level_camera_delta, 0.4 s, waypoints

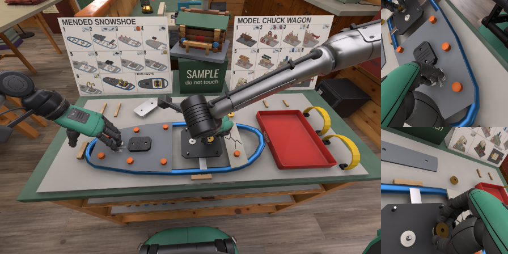R 64 393 275, 1 100 -1, 56 0 83, 19, tips 16 28 124, 24 61 125, 6 63 125, -10 40 65, -21 39 59. L -285 390 239, -23 97 -1, -97 -23 -6, 96, tips 15 12 123, 21 -106 124, 4 -107 125, -13 -107 122, -28 -104 102. Base. Head -3 43. Camera 1273, 1 78 63, 100 -1 0

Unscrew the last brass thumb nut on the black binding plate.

R500501500499398501483t501526492i498490497m500490496r500500496l501501496 L498508499498500504500t500500500i500500500m499498501 B500500500
